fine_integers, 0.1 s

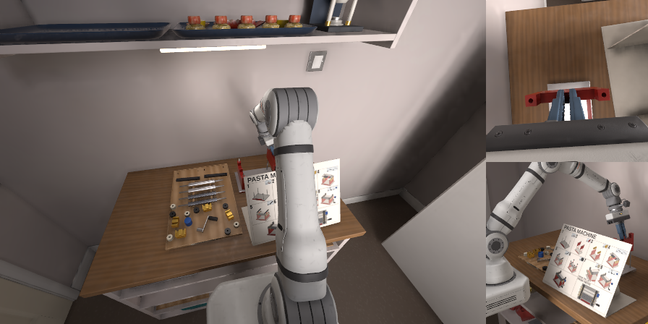R 659 -143 1059, 0 -38 -93, -100 -2 0, 8. Base. Camera 7 135 1608, 73 -14 -67, -18 -98 0
65918,-14264,105922,20264,-19924,3960,766,0,0,0

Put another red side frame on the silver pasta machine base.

65903,-14191,105923,20256,-19926,3963,0,7,3,-3
